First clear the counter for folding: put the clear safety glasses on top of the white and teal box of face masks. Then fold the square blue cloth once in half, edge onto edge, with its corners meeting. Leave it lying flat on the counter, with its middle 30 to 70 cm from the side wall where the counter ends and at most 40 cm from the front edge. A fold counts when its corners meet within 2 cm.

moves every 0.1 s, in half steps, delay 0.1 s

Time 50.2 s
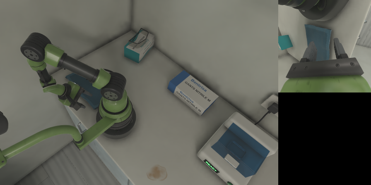C556 R452686365557581515457545422051

R484502596447438517508
R493504598454438518500
R500508594461440519500
R505516579471450517500
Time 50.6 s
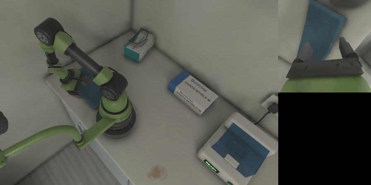C556 R449686379546588505483515403079

R507522562480460514500
R506520538
R504512520496486504500
R502504507499494501500
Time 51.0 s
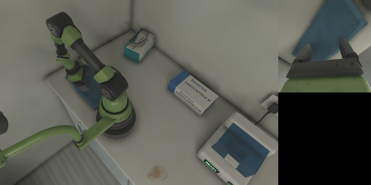C556 R450689390538593503506500400079

hold
hold
hold
hold
R503520500500504500500
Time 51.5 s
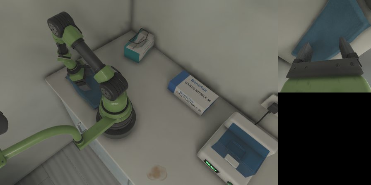C556 R450689391537593503509500400079

R504538498
R504544498500506500500
R506540500
R510526506
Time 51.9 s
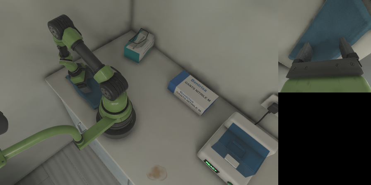C556 R451695391537593502506500400079

R518514516
R530504529
R541502539
R551500545
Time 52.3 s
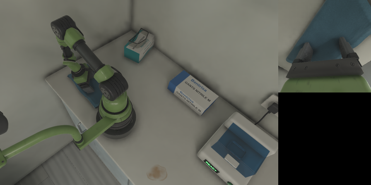C556 R454697394537593502506500400079

R555502546
R561500546
R563500543
R566500540
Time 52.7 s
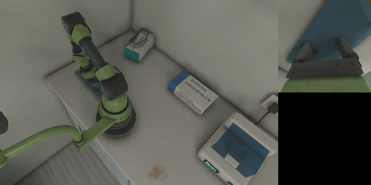C556 R463697401537593502506500400079

R567502536
R568502531
R571500526
R575500518
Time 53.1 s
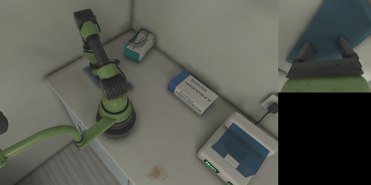C556 R473697407537593502506500400079

R576500511
R577502501
R576502493
R574500483
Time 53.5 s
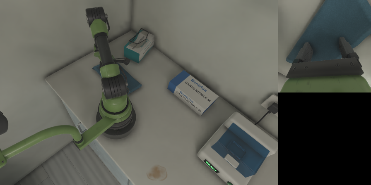C556 R485697408537593502506500400079

R571500475
R567500466
R560502462
R550502464
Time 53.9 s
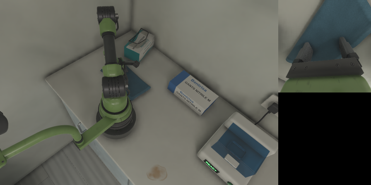C556 R496697404537593502506500400079

R538500469
R521496479
R511488488
R504468496
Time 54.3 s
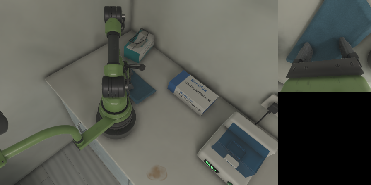C556 R502697400537593502506500400079

R501444499
R503420500
R501404501
R500406500
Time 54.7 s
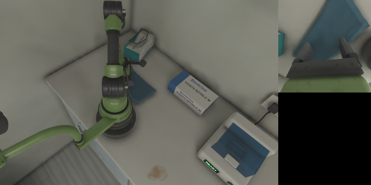C556 R503687400537593502506500400079

R499420499
R499448499
hold
hold
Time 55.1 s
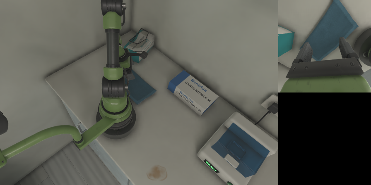C556 R502675400537593502506500400079

R500496500
hold
hold
hold
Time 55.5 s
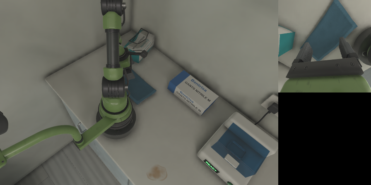C556 R502675399537593502506500400079

hold
hold
hold
hold
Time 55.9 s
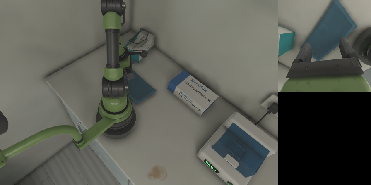C556 R502674399537593502506500400079

hold
hold
hold
hold
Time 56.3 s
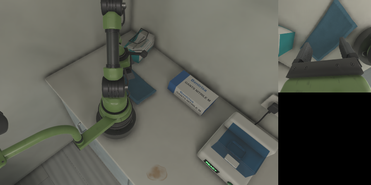C556 R502675399537593502506500400079

done
